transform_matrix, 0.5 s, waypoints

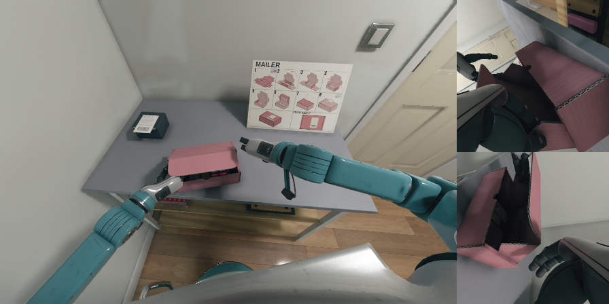R 452 -176 152, 56 -25 -79, 58 80 15, 63, tips 15 7 125, 21 86 126, 4 86 125. L 471 112 117, 97 2 -24, -2 100 -1, 0, tips 16 -40 123, 21 -52 124, 4 -54 125. Base. Camera 134 -15 580, 61 -12 -78, -19 -98 0
right matrix: -0.594 0.579 0.559 0.452 0.541 0.801 -0.254 -0.176 -0.595 0.152 -0.789 0.152; gripper: 0.063; thumb: 0.015 0.007 0.125; index: 0.021 0.086 0.126; middle: 0.004 0.086 0.125
left matrix: -0.239 -0.018 0.971 0.471 -0.010 1.000 0.016 0.112 -0.971 -0.006 -0.239 0.117; gripper: 0.000; thumb: 0.016 -0.040 0.123; index: 0.021 -0.052 0.124; middle: 0.004 -0.054 0.125
base: 0.000 0.000 0.000

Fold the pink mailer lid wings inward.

right matrix: -0.521 0.845 0.116 0.481 0.836 0.534 -0.130 -0.172 -0.172 0.029 -0.985 0.186; gripper: 0.064
left matrix: -0.240 -0.018 0.971 0.471 -0.010 1.000 0.016 0.112 -0.971 -0.006 -0.240 0.116; thumb: 0.021 -0.052 0.118; index: 0.020 -0.042 0.119; middle: 0.004 -0.053 0.125
